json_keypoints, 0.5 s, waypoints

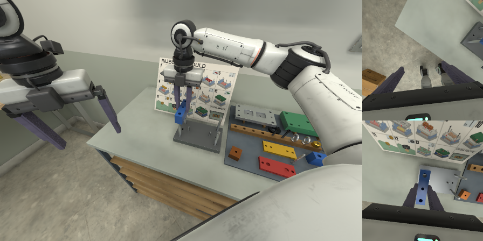R 516 -200 163, 0 0 -100, -66 -75 0, 32. L 436 115 223, 0 0 -100, 0 -100 0, 128. Base. Camera 145 -32 487, 65 -28 -70, -39 -92 0
{"right": {"points": [516.9, -200.5, 283.0, 533.5, -180.7, 163.0, 499.2, -219.3, 163.0]}, "left": {"points": [436.0, 115.0, 343.3, 436.1, 41.0, 223.3, 435.8, 189.0, 223.3]}, "base": [0.0, 0.0, 0.000]}

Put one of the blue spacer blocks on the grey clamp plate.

{"right": {"points": [516.3, -199.5, 243.9, 522.2, -192.4, 123.8, 508.6, -207.6, 124.0]}, "left": {"points": [435.7, 115.1, 343.5, 435.8, 41.1, 223.5, 435.5, 189.1, 223.5]}}
